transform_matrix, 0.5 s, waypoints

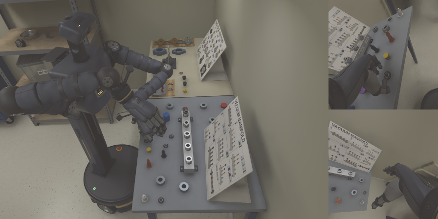R 536 -290 434, 0 0 -100, 100 0 0, 96, tips 15 -12 123, 21 106 124, 4 106 125, -13 107 122, -28 104 102. L 372 -60 21, 0 0 -100, -88 48 0, 21, tips 16 -22 106, 17 -72 108, 6 -43 74, -10 -40 66, -21 -39 60. Base. Camera 833 -791 1062, -30 65 -69, 93 35 -7
right matrix: -0.001 1.000 -0.001 0.536 1.000 0.001 0.000 -0.290 0.000 -0.001 -1.000 0.434; gripper: 0.096; thumb: 0.015 -0.012 0.123; index: 0.021 0.106 0.124; middle: 0.004 0.106 0.125; ring: -0.013 0.107 0.122; little: -0.028 0.104 0.102
left matrix: -0.478 -0.878 0.002 0.372 -0.878 0.478 0.003 -0.060 -0.004 0.000 -1.000 0.021; gripper: 0.021; thumb: 0.016 -0.022 0.106; index: 0.017 -0.072 0.108; middle: 0.006 -0.043 0.074; ring: -0.010 -0.040 0.066; little: -0.021 -0.039 0.060
base: 0.000 0.000 0.000

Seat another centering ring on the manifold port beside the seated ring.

right matrix: -0.001 1.000 -0.001 0.537 1.000 0.001 0.000 -0.289 0.000 -0.001 -1.000 0.434
left matrix: -0.479 -0.878 0.002 0.372 -0.878 0.479 0.003 -0.060 -0.004 0.000 -1.000 -0.003; gripper: 0.020; index: 0.016 -0.071 0.107; little: -0.022 -0.039 0.059
